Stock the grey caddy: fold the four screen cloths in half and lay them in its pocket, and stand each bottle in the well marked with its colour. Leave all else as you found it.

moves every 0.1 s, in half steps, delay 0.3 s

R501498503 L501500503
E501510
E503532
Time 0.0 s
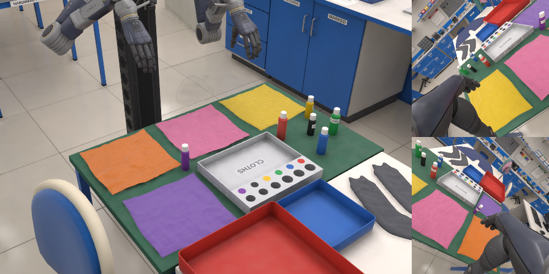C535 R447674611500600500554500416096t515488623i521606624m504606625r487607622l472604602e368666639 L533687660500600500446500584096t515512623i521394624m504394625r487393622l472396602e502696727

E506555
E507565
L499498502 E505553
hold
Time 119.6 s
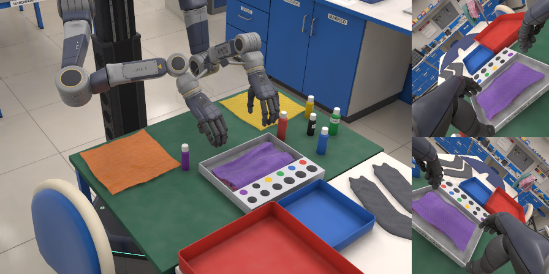C535 R504703544507600499569494428076t515501625i521592626m504592626r487593621l472594607e406660542 L541703571498600493454505588076t515499624i521408625m504408625r487407622l472406608e497697652

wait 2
R479498502 L482498502
R459498503502500501500e462500498 L459498503502500501500
R436498503e442500498 L433498504
R420498505502500501500e424504502 L419498503502500501500
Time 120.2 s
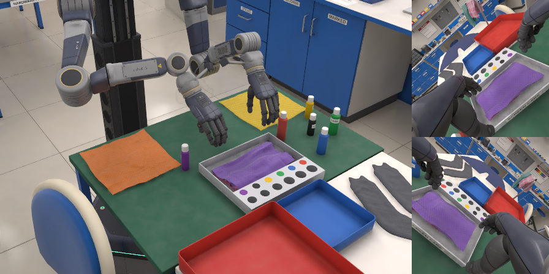C535 R502703544507600499569494428076t515501625i521592626m504592626r487593621l472594607e404660542 L540703571498600493454505588076t515499624i521408625m504408625r487407622l472406607e497697653

R412500506e417508509 L412500503
R413500504503500502500e415504516 L412500503502500501500
R416500504e414500520 L414500503503500502500
R416500504e414494524 L416500504
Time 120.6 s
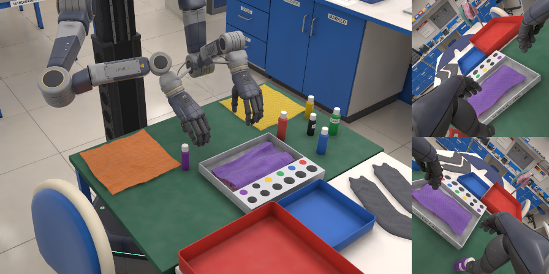C535 R486703544506600500569495428076t515501625i521592626m504592626r487593621l472594607e388661542 L524703571498600494454504588076t515499624i521408625m504408625r487407622l472406607e492699657

R414502503502500501500 L414500503
R414502503 L413502502
R414506503 L413506502
R414512503e408474552 L413510502
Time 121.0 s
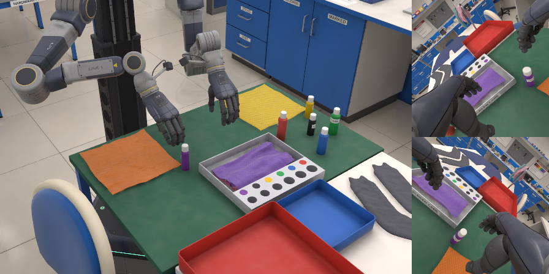C535 R467703545506600501569497428076t515501625i521592626m504592626r487593621l472594607e368661548 L505703572497600496453502588076t515499624i521408625m504408625r487407622l472406607e489699659

R414516503500500503500 L413516502
R416520501 L416522501502500501500
R418522501 L418524501
R421526500 L421526500
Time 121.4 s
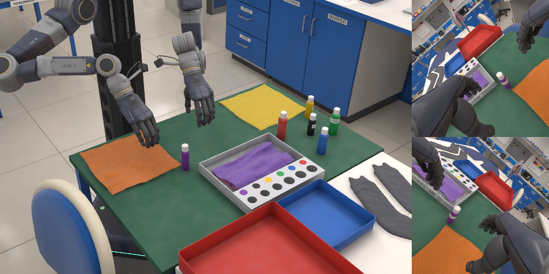C535 R448706545505600502569498428076t515501625i521592626m504592626r487593621l472594607e348656561 L485705572497600496453502588076t515499624i521408625m504408625r487407622l472406607e487700660

R426532501 L426532501
R431540500 L433538501
R441544500e472456532 L441544500
R451544499e482460514 L451546499
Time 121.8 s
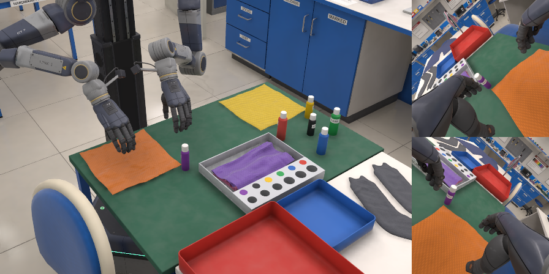C535 R431712545505600502569498428076t515501625i521592626m504592626r487593621l472594607e333648577 L467712571497600496453502588076t515499624i521408625m504408625r487407622l472406607e486699659

R466536500 L466538500
R477526501500500500500 L477526501
R489512502 L489512502
R496502502
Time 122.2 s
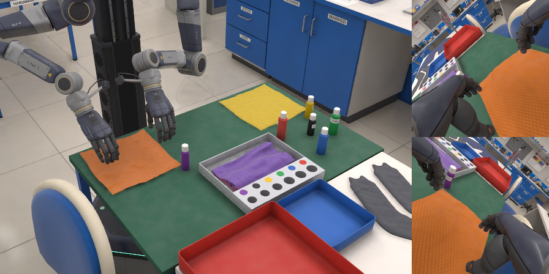C535 R420721544505600502569498428076t515501625i521592626m504592626r487593621l472594607e329641583 L456721571497600497453501588076t515499624i521408625m504408625r487407622l472406607e486699658

hold
hold
hold
hold
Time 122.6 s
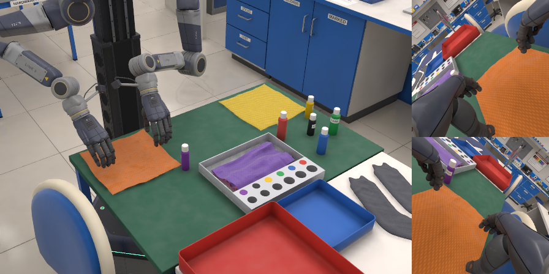C535 R418723544505600502569498428076t515501625i521592626m504592626r487593621l472594607e328641584 L455723571496600496453502588076t515499624i521408625m504408625r487407622l472406607e486699658

R503498502
R505498503
hold
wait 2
R499506502 L500506500
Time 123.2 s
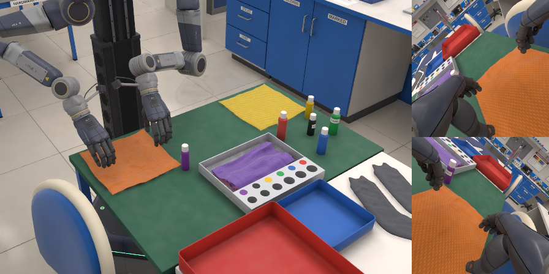C535 R418723544505600502569498428076t515501625i521592626m504592626r487593621l472594607e329642584 L455723571496600496453501588076t515499624i521408625m504408625r487407622l472406607e486699658

R498512499 L498512496
R498520496 L496520495
R500526497 L497528493
R500530497 L500530497500502500500
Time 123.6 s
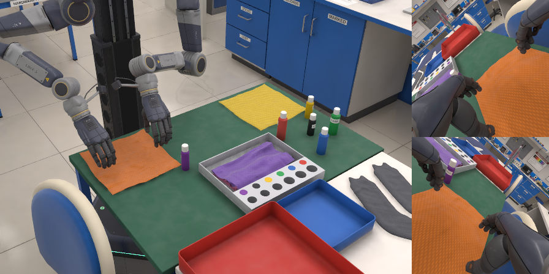C535 R418725544505600502569498428076t515501625i521592626m504592626r487593621l472594607e329643584 L455724570496600497453501588076t515499624i521408625m504408625r487407622l472406607e486699658

R500530500500502500500 L500530500
R500526503 L499528502
R500522503 L500524503
R500516503 L500516503
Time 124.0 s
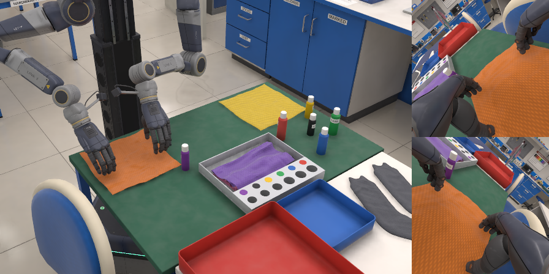C535 R418731543505600502569498427076t515501625i521592626m504592626r487593621l472594607e330648584 L454731569496600497454501589076t515499624i521408625m504408625r487407622l472406607e486699659

R500512503 L502510501
hold
R499504502i500501500r500497500l500498501 L500502503
Rt500505500i500498500m500498500r500495500l500495502 Lm500500501
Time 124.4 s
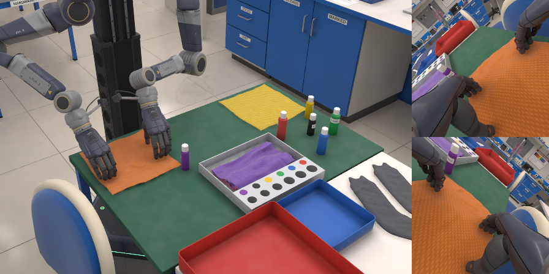C535 R418735543505600502569498427076t515501625i521592626m504592625r487593621l472594607e331651585 L454735569496600497454501589076t515499624i521408625m504408625r487407622l472406607e486700660

Rt500510500i500496500m500497500
Rt500514501i500494501m500496500r500497500 Lt500498501r500503500l500502501
Rt500516500i500494500m500495500r500498500l500498500 Lt500492501i500503500m500502500r500506500l500505502
Ri500495500m500494500r500498500 Lt500486501i500506501m500503500r500506500
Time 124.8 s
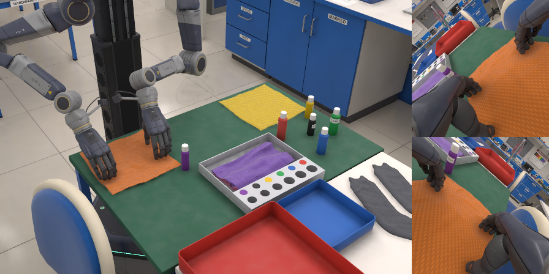C535 R418735543505600502569498427075t515501624i521591626m504592625r487589621l472590609e331651585 L454735569496600496454502589077t515499624i521408625m504408625r487407622l472406607e486700660

Rt501514500r500498500l500499500 Lt501483500i500508501m500505500
Ri500498500m500495500r500496500l500497500 Li500505500
Rt500508500r500496500l500496500 Li500503500r500501500l500501500
Rt500507500i500500499r500496500l500498500 Li500502499m500504499r500504500l500504500
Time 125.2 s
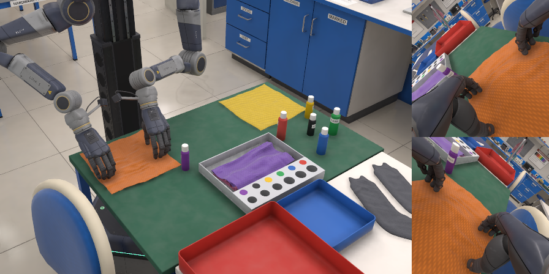C535 R418735543505600502569499427064t515507625i521584626m504589625r488586621l472588609e331650585 L454735569496600497454501589068t515494625i521414626m504410625r487413622l472411609e486700660

Rt500504500i500502500m500498500r500499500l500501500 Lt500494500m500505500r500506500l500505500
Rt500502500r500503500 Lt500496500l499502500
Rt500501500i500502500m500499500r500505500l500503500 Lt500498499i500499500m500501500r500501500l500501500
Rt500501500l500503500 Lt500501499i500497500m500499500r500497500l500497500
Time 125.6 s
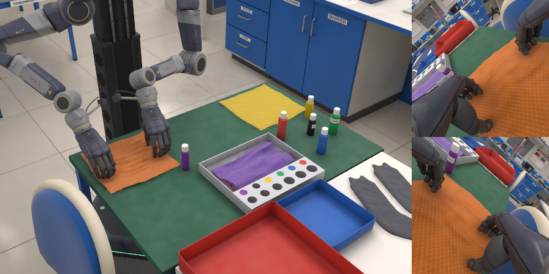C535 R418735543504600502569499427063t515507625i521584625m504587625r488582621l472585609e331650585 L454735569496600497454501589058t515489625i521418625m504414625r487417622l473415610e486700660

Rt500503500r500496500l500497500 Lt500503500i500496500r500495500l501498500
Rt500509500i500497500m500498500 Lt500503500l501498500
Rt501512500i500495500m500497500 Lt500503500m500498500r500497500l500498500
Rt501514500i500495500l500499500 Lt500501500i500502500m500500501r500501500l500500499
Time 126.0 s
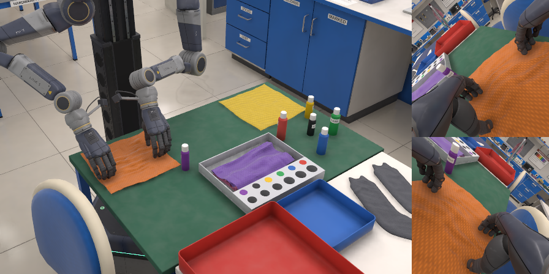C535 R418735543505600502569498427065t515506625i521586626m504586625r488586621l472587610e331651585 L454735569496600497454501589060t515490624i521415625m504416625r487416622l472413610e486700660

Rt501516499i500495500m500495500r500499500l500499500 Ll500500499
Rt501517499i500496500m500495500r500498500l500498500 Lt500498500i500504500m500503500r500503500l500502500
Rt501516498i500495499m500494499r500497500l500497500 Lt500494500i500502500m500501500r500506500l500505500
Rm500493500r500494500l500495500 Lt500488500i500504500m500503500
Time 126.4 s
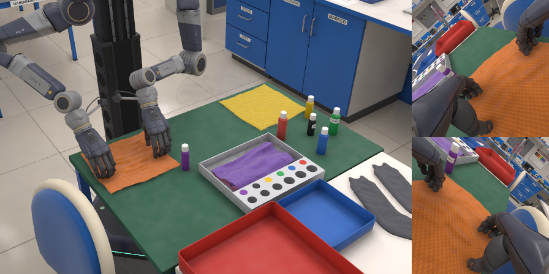C535 R418735543504600502569499427056t515511625i521579626m504584625r488581621l472583609e331650585 L454735569496600496454502589061t515491624i521416625m504415625r487415622l473413609e486700660

Rt500507500m500494500r500494500l500494500 Lt501483499i500506500m500504500l500504500
Ri500499500r500495500 Lt501484499i500506500m500505500r500502500l500502500
Rt499500500i500501500m500498500r500499500l500499500 Lt501486498i500506499m500507499r500504500l500503500
Rt499496500i500503501m500501500r500504500l500504500 Lt500494499i500505499m500508499r500506500l500506500
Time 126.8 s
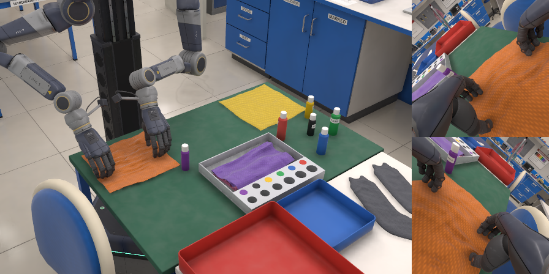C535 R418735543505600502569498427042t516520624i521575625m504579625r488575622l472577609e331651585 L454735569496600497454501589052t515485624i521420625m504416625r487420622l473419609e486700660

Rt499493500i500505501m500503500r500507500l500507500 L500504503t500499500i500503500r500507500l500506500
Lt499503500m500506500l500505500
Rt499492501 Lt499503501r500504500l500504500
Rt499492501m500502501 Lt499503501
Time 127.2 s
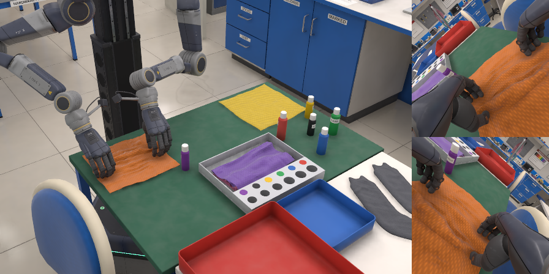C535 R418735543505600502569498427044t515519624i521578625m504578625r488578622l472580610e331651585 L454735568497600496454502589034t516473623i521427625m504421625r487426622l473424609e486700660

Rt499491501m500502501 Lt500503501
Rt499492501i500498500m500499501r500499500l500498500 Li500499500
Rm500499500 Lt500505500i500498500m500501500r500498500l500498500
L498504506500500500500t499508500i500497500m500499500r500494500l500494500
Rt499492501m500499500r500499500 Lt499510501i500496500m500498500r500492500l500492500
Rt499492500 Lt499509501r500493500l500493500
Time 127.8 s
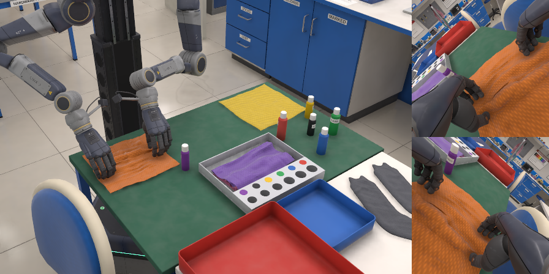C535 R419735542505600502569498427047t515517624i521578626m504579626r488580622l472581609e331651585 L454735568496600496454502589036t516476623i521425625m504424625r487429622l473427609e486700660

Rt499491500 Lt500509501
Lt500510501m500498500l500499500
Rt499491500 Lt500511501m500498501
Rt500495500i500499500r500497500l500497500 Lt500510501i500502500m500501501r500502500l500502500
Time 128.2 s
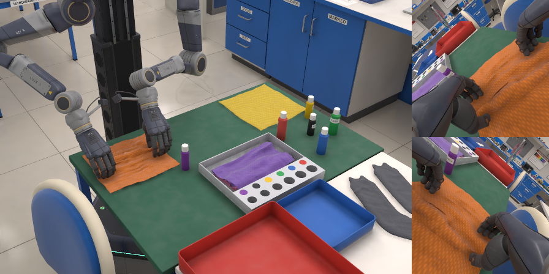C535 R419735542505600502569498427047t515516624i521578626m504579626r488579622l472581609e331651585 L454735568496600496454502589042t515479624i521422625m504422625r487421622l472419609e486700660

Rt500504499i500496499m500498499r500493500l500494500
Rt501511499i500494499m500496499 Lt500499500i500501500m500501500r500505500l500505500
Rt501515498i500493499m500495499 Lt500491499i500503500
Rt501514498i500495499m500496499l500498500 Lt501486498i500505500m500503499
Rt500511499i500497500m500497500r500498500l500497500 Lr500502500
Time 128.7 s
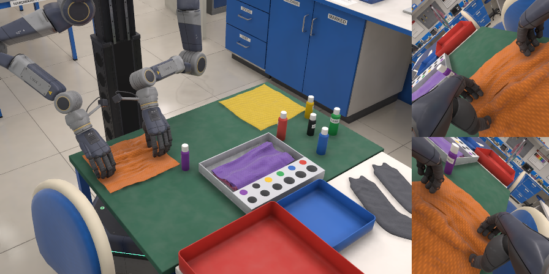C535 R418735543505600502569498427046t515516624i521576625m504579625r488574622l472576609e331651585 L454735568496600496454502589046t515483624i521424625m504422626r487423622l472421609e486700660

Rt500503500m500497500r500496500l501496500 Lt500493499m500505499r500503500l500502500
Rt500499501r500496500l501496500 Lt500500501m500505500r500504500l500503500
Rr500498500l500498500 Lr500502500
Rt499497501i500502501m500500501r500502500l500502500 Lt499505501i500499500r500499500l500499500
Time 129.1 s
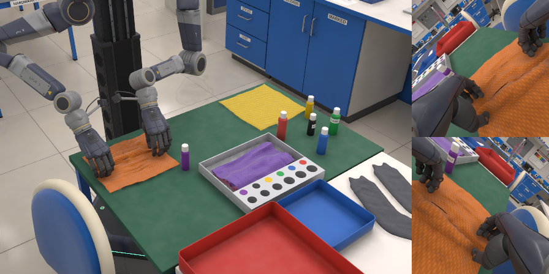C535 R418735543505600502569498427030t516527623i521570625m504574624r488570622l472572609e331651585 L454735568497600496454502589030t516470622i521428625m504422625r487427622l472425609e486700660

Rt499494501i500504501m500501501r500506500l500506500 Lt499509501i500498500r500496500l500497500
Rt499493501i500504501m500502501r500506500l500506500 Lt499509501i500497500m500503500r500496500l500496500
Rt499492501i500503500 Lt500509501m500504500
Rt499491501m500503501 Lt500509501
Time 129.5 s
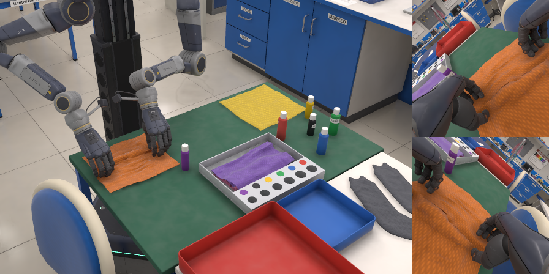C535 R418735543505600502569498427030t516526624i521571625m504572625r488570622l472572609e331651585 L454735568497600495454503589032t516472623i521428625m504422625r487429622l472426609e486700660

Rt499490501 Lm500504500
Rt499489501m500504501 Lt500508501
Rt499492501i500498500m500501501r500498500l500498500 Lt500499500m500501499r500505500l500505500
Rt499492501 Lt500493499i500503500m500502499
